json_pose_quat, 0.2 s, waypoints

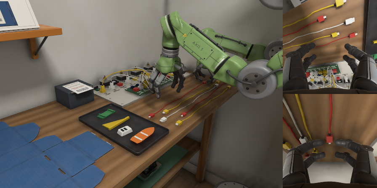R 423 -233 13, 0 -31 -95, 100 2 -1, 24, tips 19 -20 130, 18 20 130, -18 20 131, -18 -20 131. L 405 180 87, 12 -11 -99, 34 94 -7, 77, tips 18 46 147, 18 -46 147, -18 -47 147, -18 47 147. Base. Camera -28 831 416, 60 -69 -41, -75 -66 1
{"right": {"position": [0.423, -0.233, 0.013], "rotation": [0.110, 0.690, 0.707, -0.112], "gripper": 0.024, "thumb": [0.019, -0.020, 0.130], "index": [0.018, 0.020, 0.130], "middle": [-0.018, 0.020, 0.131], "ring": [-0.018, -0.020, 0.131]}, "left": {"position": [0.405, 0.180, 0.087], "rotation": [0.068, 0.170, 0.982, -0.046], "gripper": 0.077, "thumb": [0.018, 0.046, 0.147], "index": [0.018, -0.046, 0.147], "middle": [-0.018, -0.047, 0.147], "ring": [-0.018, 0.047, 0.147]}, "base": [0.000, 0.000, 0.000]}

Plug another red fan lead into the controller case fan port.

{"right": {"position": [0.423, -0.232, 0.006], "rotation": [0.110, 0.690, 0.707, -0.111], "thumb": [0.019, -0.021, 0.130]}, "left": {"index": [0.018, -0.047, 0.147]}}
